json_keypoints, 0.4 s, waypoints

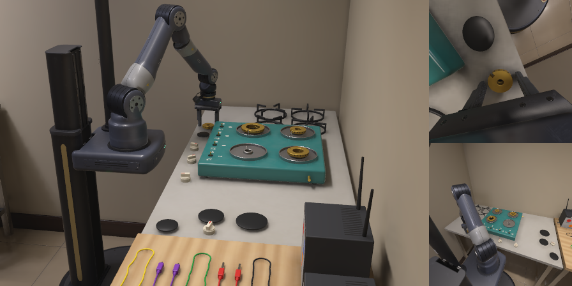R 305 373 861, 0 0 -100, -99 17 0, 67. Base. Camera 650 -1717 1650, -14 91 -38, 99 15 0
{"arm": {"points": [305.9, 373.4, 980.8, 348.5, 365.8, 860.6, 262.4, 380.3, 860.9]}, "base": [0.0, 0.0, 0.000]}

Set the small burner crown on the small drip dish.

{"arm": {"points": [305.7, 372.9, 978.4, 333.6, 367.7, 858.4, 277.0, 377.3, 858.5]}, "base": [0.0, 0.5, 0.000]}
